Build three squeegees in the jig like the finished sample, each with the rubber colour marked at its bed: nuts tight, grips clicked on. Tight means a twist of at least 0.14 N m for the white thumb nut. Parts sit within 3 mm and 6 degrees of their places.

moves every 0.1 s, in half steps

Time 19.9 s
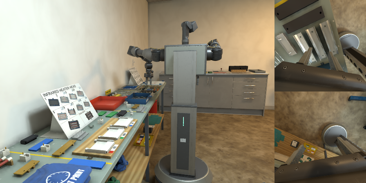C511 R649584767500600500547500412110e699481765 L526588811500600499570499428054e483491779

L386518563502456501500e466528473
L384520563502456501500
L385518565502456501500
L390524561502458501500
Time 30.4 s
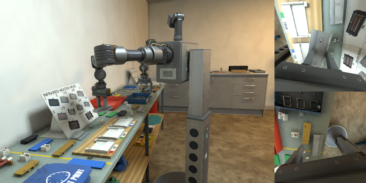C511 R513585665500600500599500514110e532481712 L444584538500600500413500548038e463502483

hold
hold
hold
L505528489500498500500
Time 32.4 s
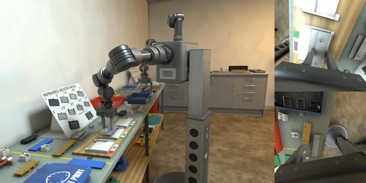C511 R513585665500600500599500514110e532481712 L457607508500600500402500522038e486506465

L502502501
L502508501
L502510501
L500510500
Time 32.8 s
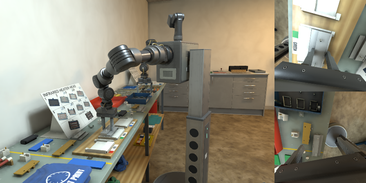C511 R513585665500600500599500514110e532481712 L457609508500600500402500522038e485506465

L500510500
L500510500
L502508501
L499508502
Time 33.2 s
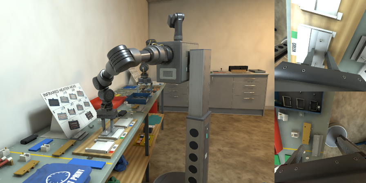C511 R513584665500600500599500514110e532481712 L457611508500600500402500522038e484506466

L499508502
hold
hold
L500498500500500500500
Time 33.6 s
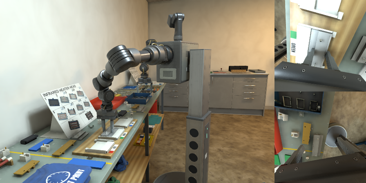C511 R513584665500600500599500514110e532481712 L457611508500600500402500522038e483507466

hold
hold
hold
L500500500500500500514
L500500500500500500510
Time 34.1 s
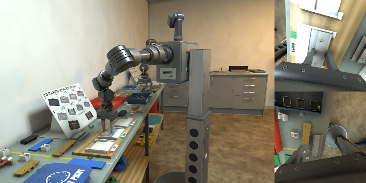C511 R513584665500600500599500514110e532481712 L457611508500600500402500522038e483507466

hold
hold
hold
hold
L502492501
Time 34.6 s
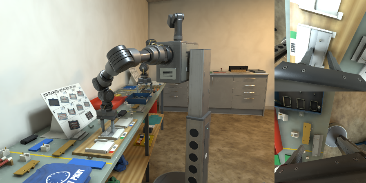C511 R513585665500600500599500514110e532481712 L457611508500600500402500522048e483507466

L502464501500504500500
L498432508500506500515
L496420540500506500500
L494428579500506500500
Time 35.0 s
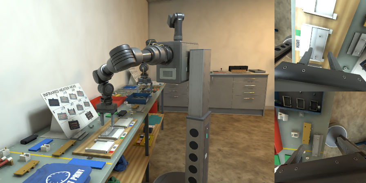C511 R513584665500600500599500514110e532481712 L457600511500600500403500525059e486505465

L487456611
L485484630
L484500641
L487502640500498500500e386498619
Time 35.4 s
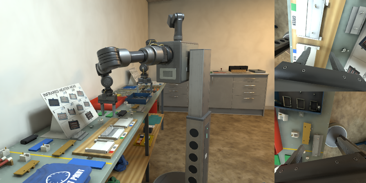C511 R513585665500600500599500514110e532481712 L454595536500600500404500526063e466507481

L489500641e395484634
L487496640500498500500e407474642
L488498638e424478643
L486500637500498500500e440488642
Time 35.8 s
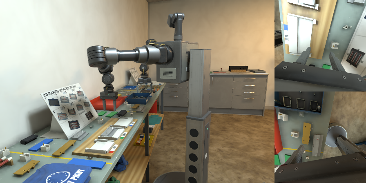C511 R513585665500600500599500514110e532481712 L451595565500600500403500525063e446503510

L486500637e456496641
L489500636503498499500e469482640
L489498636502498501500e480478641
L488500634
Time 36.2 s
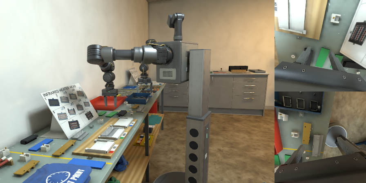C511 R513584665500600500599500514110e532481712 L448595593500600500403500523063e439500540

L489524617500504500500
L490546591500510500500
L494552550502512501500
L496546518502510501500
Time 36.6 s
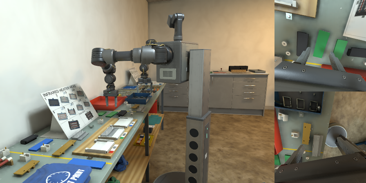C511 R513585665500600500599500514110e532481712 L447602613500600499404500528063e440505559

L499526497502506501500
L503510495
hold
L500500500
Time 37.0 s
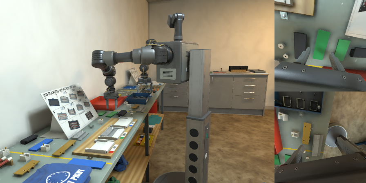C511 R513584665500600500599500514110e532481712 L447605613500600500405500531063e440508560

hold
hold
L498528499
L497556496
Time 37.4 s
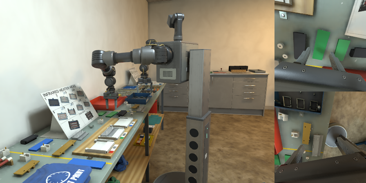C511 R513584665500600500599500514110e532481712 L446607613500600500405500531063e440509560

L499562497e505538509
L498546499e504526506
L500526500e503514508
L503512499
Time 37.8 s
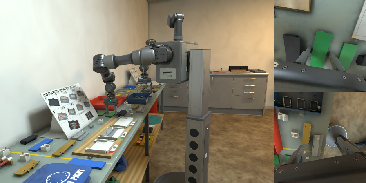C511 R513585665500600500599500514110e532481712 L446618612500600500405500531063e441515561

hold
hold
L500500500500500500475
hold
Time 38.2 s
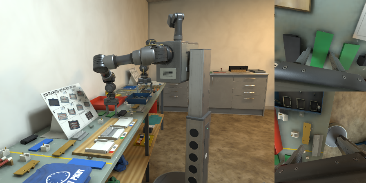C511 R513585665500600500599500514110e532481712 L446618612500600500405500531063e441515561

hold
hold
hold
hold
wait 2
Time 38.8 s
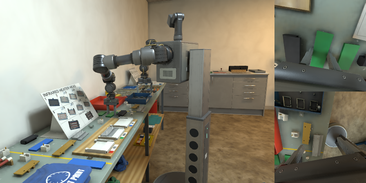C511 R513585665500600500599500514110e532481712 L446618612500600500405500531046e441515562

L500464500500498500500
L501426498500496500500
L502394486500494500500
L508390464498494499500
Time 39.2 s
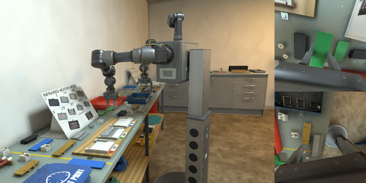C511 R513585665500600500599500514110e532481712 L447602611500600501404499528046e439507558

L517420426e493442421
L525462390e499470395
L529492368e505492376
L530500362e514500367
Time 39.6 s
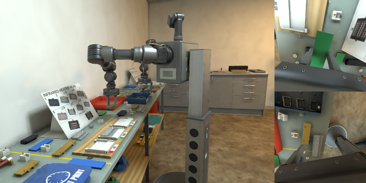C511 R513585665500600500599500514110e532481712 L452594588500600500404500527046e439500538

L531500364e524500365
L532500367500502500500
L534500368
L532498367498502499500
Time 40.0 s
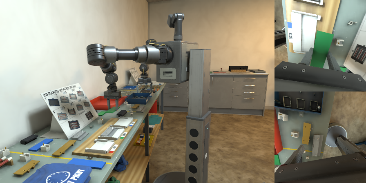C511 R513585665500600500599500514110e532481712 L458594561500600501404500528046e446501510

L531500364498502499500
L531500364
L531500369500502500500
L531498369
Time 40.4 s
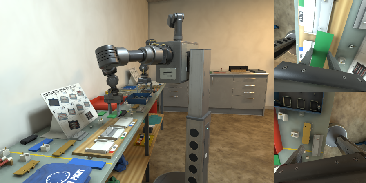C511 R513585665500600500599500514110e532481712 L464594533500600501404500529046e466504480

L533500370498502499500
L531508373498500499500e639512411
L524534394498494499500e605494441
L518556420497490501500e564486468
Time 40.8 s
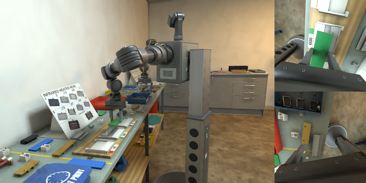C511 R514584665500600500599500514110e532481712 L470599509501600500404501527046e494507461

L507560457499488502500
L501546485499490502500
L501524498
L502508501
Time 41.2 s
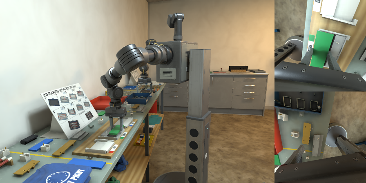C511 R513585665500600500599500514110e532481712 L470607505500600500402500522046e496506460

hold
hold
L501510503
L501520503
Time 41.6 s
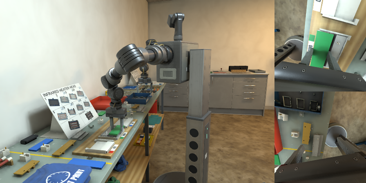C511 R513584665500600500599500514110e532481712 L470608505500600500402500522046e495506460

L502522501501500498500
L500516500501498498515
L503508499500498500504
hold
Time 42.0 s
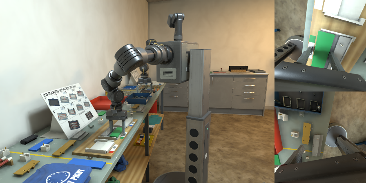C511 R514584665500600500599500514110e532481712 L471611505501600500402501521061e493506461

hold
hold
L497500501
hold
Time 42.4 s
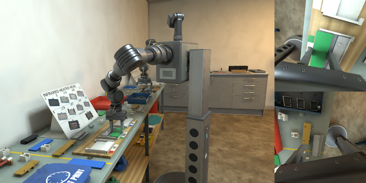C511 R513585665500600500599500514110e532481712 L470612505501600500402501521050e493506461

hold
L502498501501500503500
L500496500505502513500
L497492501506502525500
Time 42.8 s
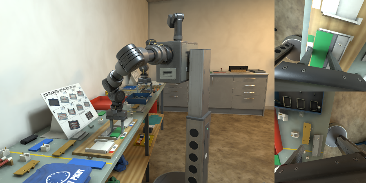C511 R513585665500600500599500514110e532481712 L470611506495600502403494522050e496506460

L495492502504500524500
L489492504503498517500
L482496505503500508500
L480500504503500504500
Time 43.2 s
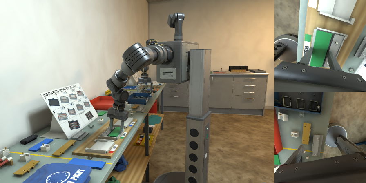C511 R514584665500600500599500514110e532481712 L468610506484599504404484522050e502506457

L486500502501500503500
hold
L503498499
L505498498e510504498
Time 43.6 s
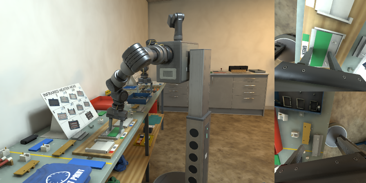C511 R513584665500600500599500514110e532481712 L467610506483598504404483521050e502506457

Le510506498
L502500501
hold
hold
hold
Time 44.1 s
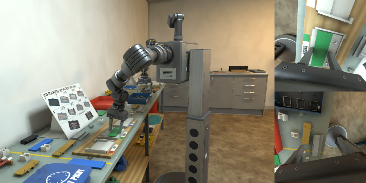C511 R513584665500600500599500514110e532481712 L468610506483598504404483521050e503506457

R518500528 L502464501500504500500
R534500558 L498430508498506499505
R552500586 L494422541498506499500
R561500604e589494584 L488436581499506497500
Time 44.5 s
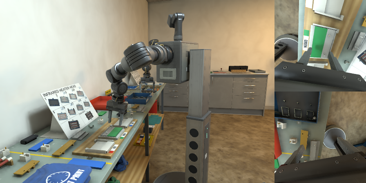C511 R521584677500600500599500514110e540481721 L467597511484599505405483525055e504504457

R564500612e604494584 L479462614497502496500
R563502609e611498579 L473488629
R561500606e623520578 L470502634498498495500
R564500608e632528571 L474502636
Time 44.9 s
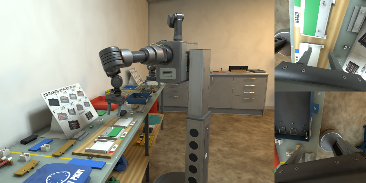C511 R534584700500600500599500514110e564482738 L461595537487599503404486525055e472507474

R568500609 L484498636500498496500e364500653
R570500610e634524543 L494498639500498496500e381476667
R566500609e636532535 L504498637e397458681
R562500607e627528522 L513498632499498497500e421466682
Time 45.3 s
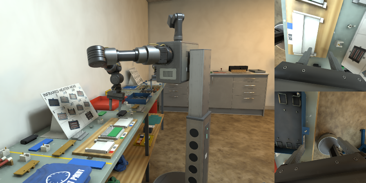C511 R548584722500600500599500514110e592487748 L461594565489599503404488524055e447503508

R560500602e610516510 L527498634500498496500e440474688
R555500590 L540500632500500496500e466474685
R541498568 L544500631500500496500e484480678
R528498544 L545500630500500496500e501486666
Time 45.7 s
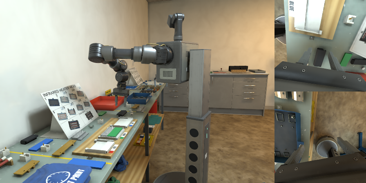C511 R558584739500600500599500514110e611490749 L468594592492600502403491523055e439498546

R512500521 L543500629500500496500e515498651
L543500629500500496500e525500640
L543500629500500496500
L543498629500500496500
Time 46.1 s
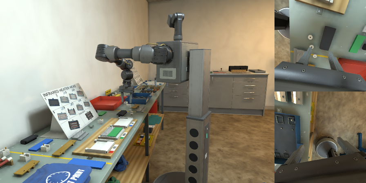C511 R559584741500600500599500514110e613490749 L477594619494600501403494523055e444497576

L544502627500498496500
L543500629
L543498629502500496500e561500604
L543500629500500496500
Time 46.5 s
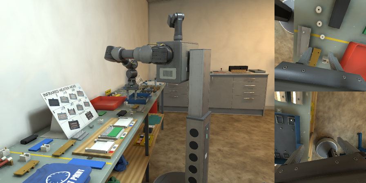C511 R559584741500600500599500514110e613490749 L486594646497600500403497522055e455499599

L541498628500500496500
L542504626
L536524607501504498500
L527546583501508498500
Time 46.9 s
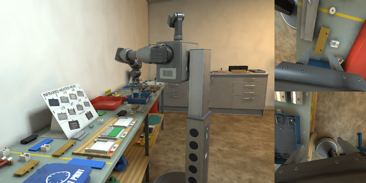C511 R559585741500600500599500514110e613490749 L495598670500600499403500524055e471502618

L515552549501510498500
L503544517502510501500
L496528498
hold
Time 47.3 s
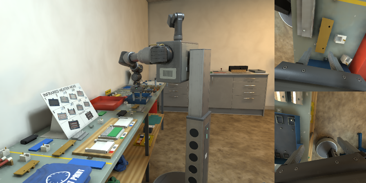C511 R559584741500600500599500514110e613490749 L496605674500600499404500529055e477509623

hold
hold
hold
L497524501501502498500
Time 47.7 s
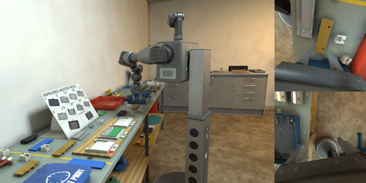C511 R559585741500600500599500514110e613490749 L496605674500600500404500529055e477509623

L496546500
L498552499
L498538499
L500524500
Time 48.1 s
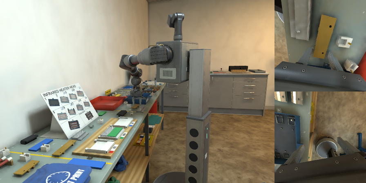C511 R559584741500600500599500514110e613490749 L495615674501600500404501530055e479516623

hold
hold
hold
L498500499500500500475
hold
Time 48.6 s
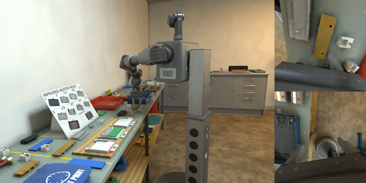C511 R559584741500600500599500514110e613490749 L495615674501600500404501530053e479517623

hold
hold
hold
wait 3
L501466498500498500500
